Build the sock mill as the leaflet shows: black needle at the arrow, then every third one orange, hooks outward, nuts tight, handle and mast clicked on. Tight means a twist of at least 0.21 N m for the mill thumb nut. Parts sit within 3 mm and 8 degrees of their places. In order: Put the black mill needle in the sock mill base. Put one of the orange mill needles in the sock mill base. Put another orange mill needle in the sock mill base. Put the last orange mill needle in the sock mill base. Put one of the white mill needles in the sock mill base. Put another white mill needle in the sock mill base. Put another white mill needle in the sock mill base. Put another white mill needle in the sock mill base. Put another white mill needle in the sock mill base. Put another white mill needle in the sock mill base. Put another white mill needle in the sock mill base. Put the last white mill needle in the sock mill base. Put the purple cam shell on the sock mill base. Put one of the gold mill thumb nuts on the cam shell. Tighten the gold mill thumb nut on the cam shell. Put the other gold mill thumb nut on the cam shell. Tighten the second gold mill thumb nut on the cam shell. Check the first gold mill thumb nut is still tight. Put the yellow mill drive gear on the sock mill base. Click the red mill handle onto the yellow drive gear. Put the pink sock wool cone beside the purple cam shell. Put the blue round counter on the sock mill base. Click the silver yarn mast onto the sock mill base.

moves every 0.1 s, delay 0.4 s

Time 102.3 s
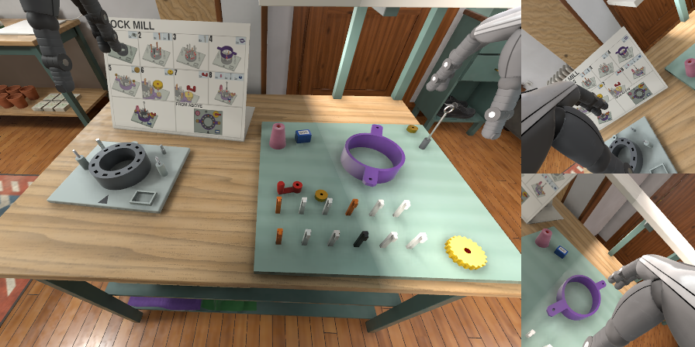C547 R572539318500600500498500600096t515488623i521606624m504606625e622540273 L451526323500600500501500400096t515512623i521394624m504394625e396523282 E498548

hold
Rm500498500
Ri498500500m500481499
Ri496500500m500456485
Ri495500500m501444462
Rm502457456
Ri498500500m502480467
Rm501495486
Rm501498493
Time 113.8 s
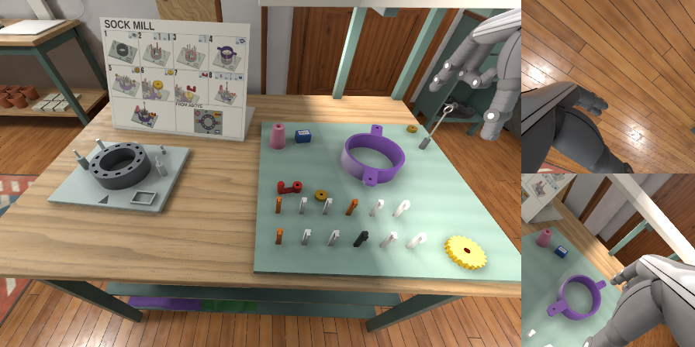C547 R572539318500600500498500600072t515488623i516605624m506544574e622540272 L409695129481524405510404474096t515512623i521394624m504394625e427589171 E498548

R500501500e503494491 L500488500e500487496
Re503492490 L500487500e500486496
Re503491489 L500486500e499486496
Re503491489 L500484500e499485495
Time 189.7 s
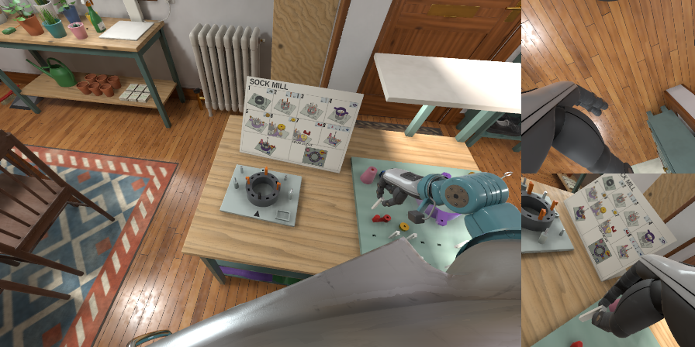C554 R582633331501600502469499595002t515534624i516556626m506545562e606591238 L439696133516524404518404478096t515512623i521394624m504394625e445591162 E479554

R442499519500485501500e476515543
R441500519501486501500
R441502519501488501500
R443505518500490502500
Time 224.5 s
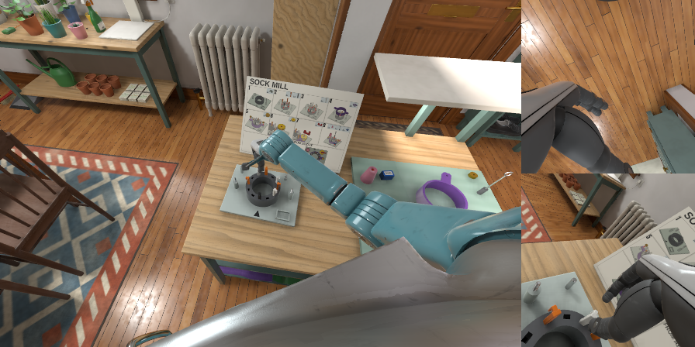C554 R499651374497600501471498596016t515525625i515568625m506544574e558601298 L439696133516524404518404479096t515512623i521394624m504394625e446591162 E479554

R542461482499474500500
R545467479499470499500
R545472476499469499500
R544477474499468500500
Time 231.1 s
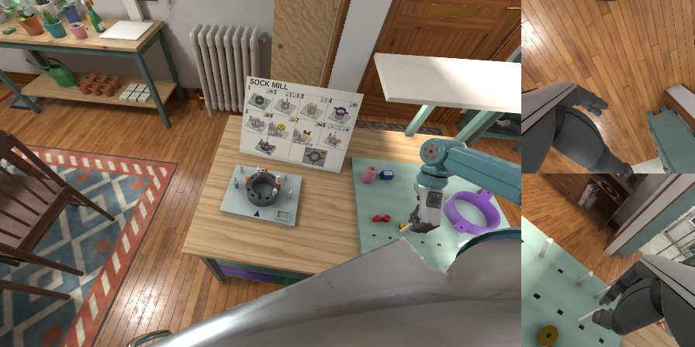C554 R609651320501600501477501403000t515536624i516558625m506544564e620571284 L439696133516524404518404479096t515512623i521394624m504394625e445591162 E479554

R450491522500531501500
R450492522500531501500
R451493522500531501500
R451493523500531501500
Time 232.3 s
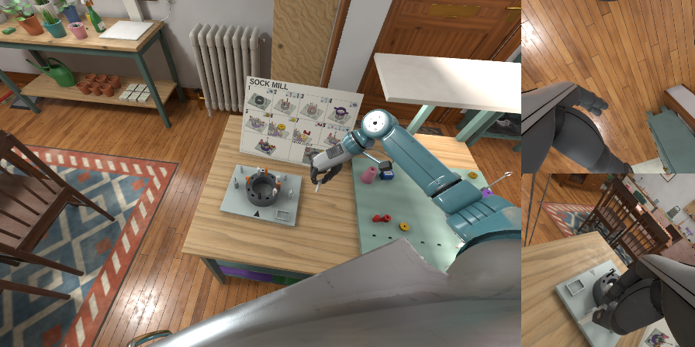C554 R543638349498600499400498495000t516536624i516558625m506544563e598592290 L439696133516524404518404478096t515512623i521394624m504394625e445591162 E479554

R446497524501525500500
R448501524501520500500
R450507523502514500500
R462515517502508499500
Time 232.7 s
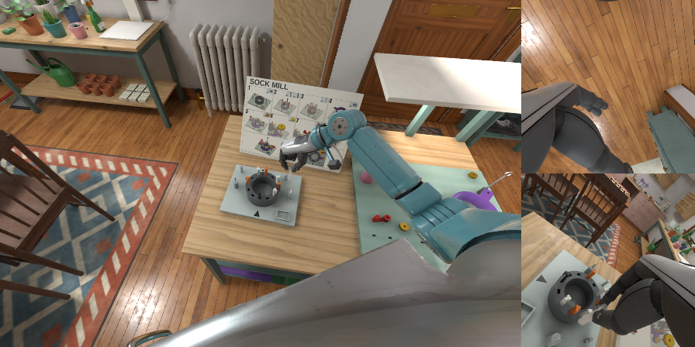C554 R521635359497600500408497539000t516536624i516558625m506544563e584598293 L439696133516524404518404479096t515512623i521394624m504394625e445591162 E479554

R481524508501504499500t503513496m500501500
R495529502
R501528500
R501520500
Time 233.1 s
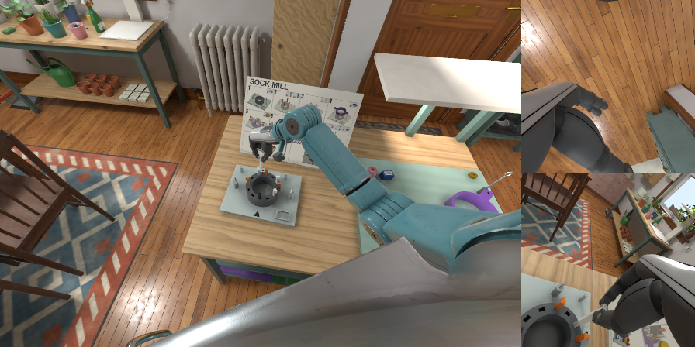C554 R498635369497600501424497565000t516536624i516558625m506544563e563601298 L439696133516524404518404479096t515512623i521394624m504394625e446591162 E479554

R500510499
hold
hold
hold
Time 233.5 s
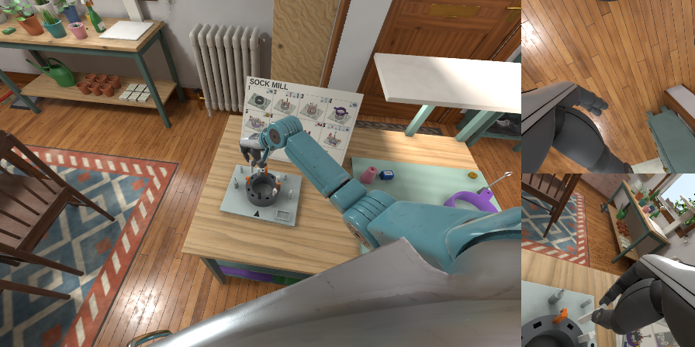C554 R493646371497600502426497567000t517536624i516558625m506545563e557601298 L439696133516524404518404478096t515512623i521394624m504394625e445591162 E479554

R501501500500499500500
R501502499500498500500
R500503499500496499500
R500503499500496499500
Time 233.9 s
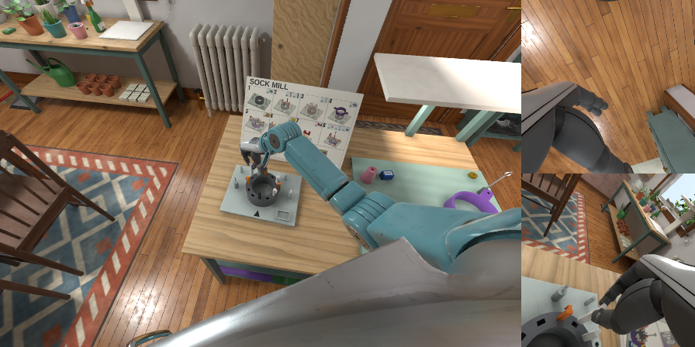C554 R493648371497600502426497567000t517536624i516558625m506545563e556601298 L439696133516524404518404478096t515512623i521394624m504394625e445591162 E479554

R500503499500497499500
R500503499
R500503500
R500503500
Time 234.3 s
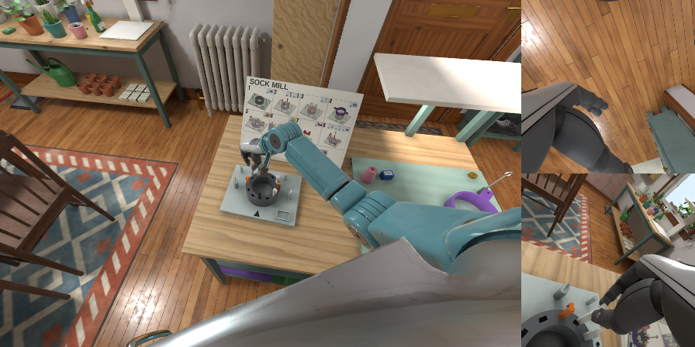C554 R493649370498600502423497564000t517536624i516558625m506545563e557601298 L439696133516524404518404478096t515512623i521394624m504394625e445591162 E479554

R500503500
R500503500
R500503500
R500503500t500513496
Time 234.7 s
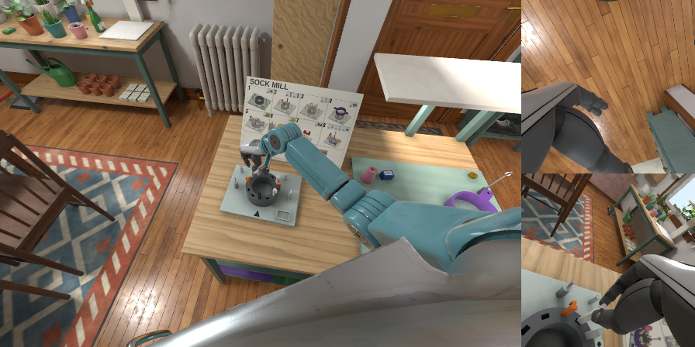C554 R493650370499600502422498563000t517536624i516558625m506545563e557601298 L439696133516524404518404478096t515512623i521394624m504394625e445591162 E479554

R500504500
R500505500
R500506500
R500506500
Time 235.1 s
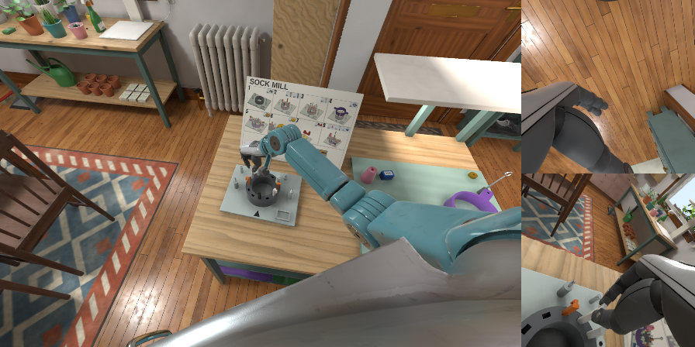C554 R493652370499600502422498563000t517536624i516558625m506545563e557601298 L439696133516524404518404478096t515512623i521394624m504394625e445591162 E479554

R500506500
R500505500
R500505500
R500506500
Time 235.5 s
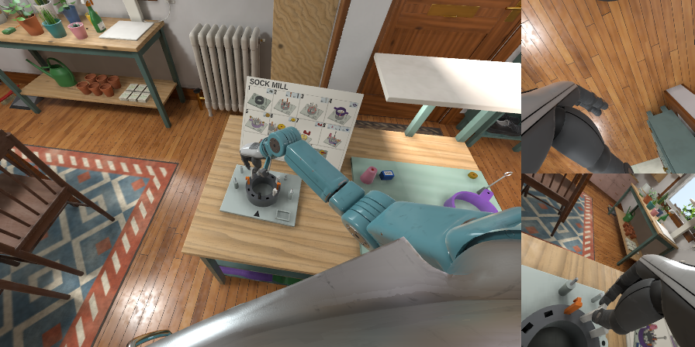C554 R493654370499600502422498563000t516536625i516558625m506545563e556601298 L439696133516524404518404478096t515512623i521394624m504394625e445591162 E479554

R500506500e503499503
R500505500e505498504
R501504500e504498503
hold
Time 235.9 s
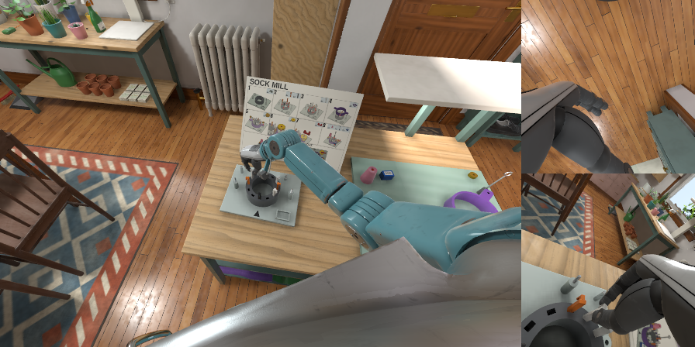C554 R493656370499600502422498563000t516536625i516558625m506545563e556601298 L439696133516524404518404478096t515512623i521394624m504394625e445591162 E479554

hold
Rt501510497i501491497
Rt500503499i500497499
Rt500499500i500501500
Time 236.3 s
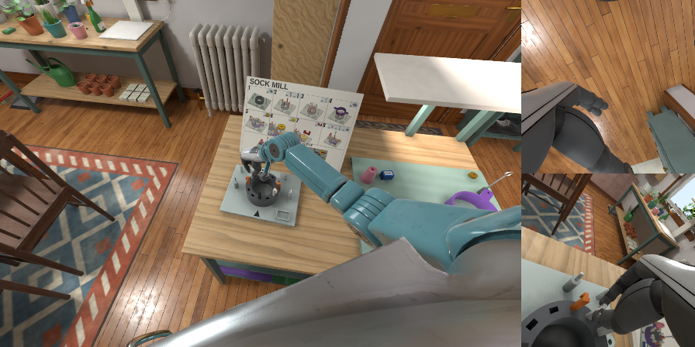C554 R493658370499600502422498563000t516536624i516558625m506545563e557600299 L439696133516524404518404479096t515512623i521394624m504394625e445591162 E479554

Rt500498500i500501500
Rt500498500i500501500
Rt500498500i500502500
Rt500494500i500506500m500500502
Rt499492500i499509500m500501504
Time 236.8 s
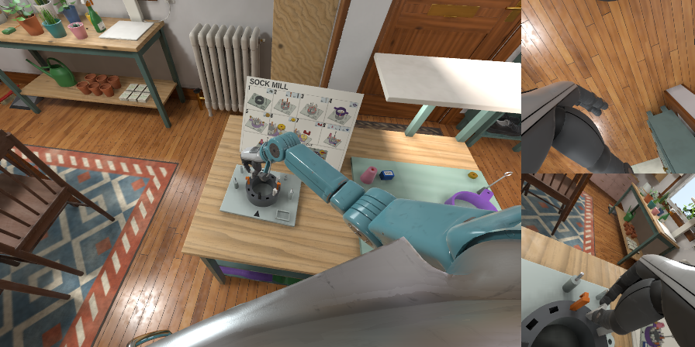C554 R493658370499600502422498563002t516535625i516560625m506545563e557600299 L439696133516524404518404478096t515512623i521394624m504394625e445591162 E479554

Ri499506500m500500505
Rm500499507
Rm500499504
hold
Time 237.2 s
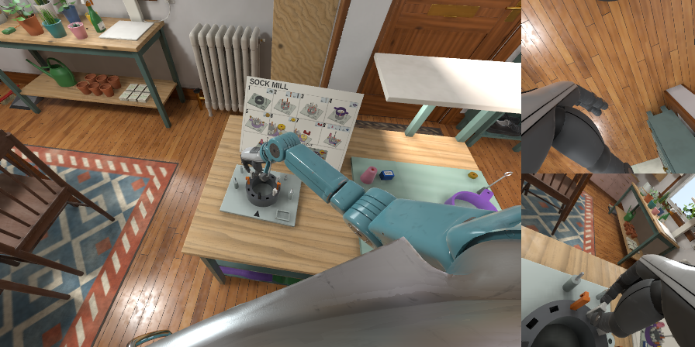C554 R493658370499600502422498563008t516531625i516564625m506545564e557600299 L439696133516524404518404478096t515512623i521394624m504394625e445591162 E479554

Rm500500502
hold
Rm500500502
Rm500500502
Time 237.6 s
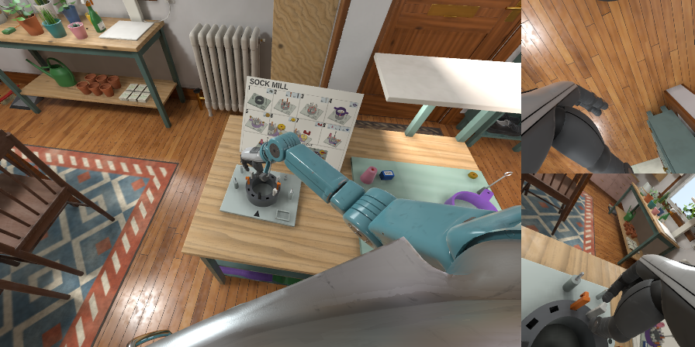C554 R493658370499600502422498563016t515526625i515568625m507544571e557600299 L439696133516524404518404478096t515512623i521394624m504394625e445591162 E479554

hold
R500498500m500500502
R500489500
R501478500
R506472496500499500500
R514472491500497500500
R530475481500491500500
R543479472500485500500
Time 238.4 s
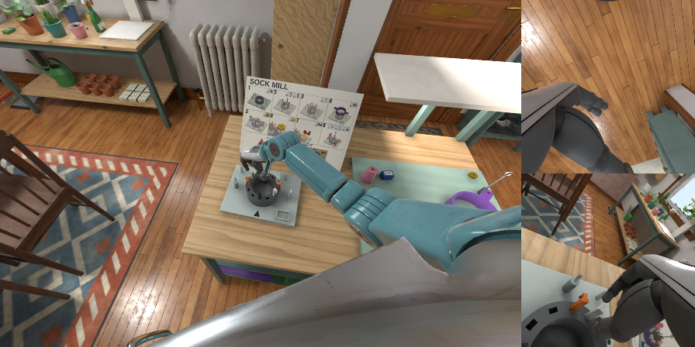C554 R493656370499600502422498563015t515526625i515568625m507544574e558600299 L439696133516524404518404479096t515512623i521394624m504394625e445591162 E479554

R550484468499478500500
R551488467499472500500
R550492467499469499500
R549495468499467499500
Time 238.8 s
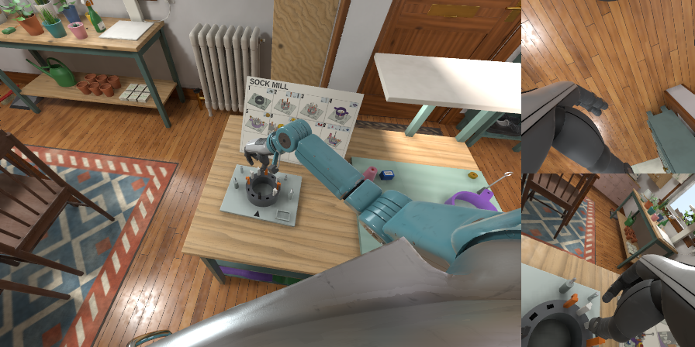C554 R500645366498600503419497558015t515526625i515568625m507544574e568600297 L439696133516524404518404479096t515512623i521394624m504394625e446591162 E479554

R549497469499467500500
R548500469498467500500e530481492
R548503469499467499500e524483492
R548505470499467499500
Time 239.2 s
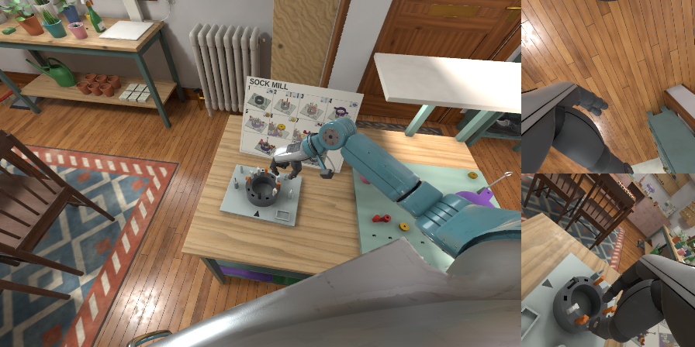C554 R521639352499600502403498524015t515526625i515568625m507544574e591594293 L439696133516524404518404479096t515512623i521394624m504394625e445591162 E479554

R548507470499467499500
R548509470499468499500
R547511470499468499500
R547512470499467499500
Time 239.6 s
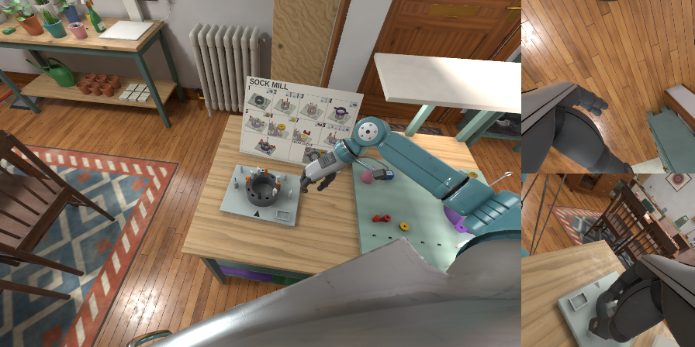C554 R542639338499600501403499476015t515526625i515568625m507544574e605586289 L439696133516524404518404479096t515512623i521394624m504394625e445591162 E479554

R548514469499467499500
R549516468500468499500
R550518468500470499500
R550518468500473499500
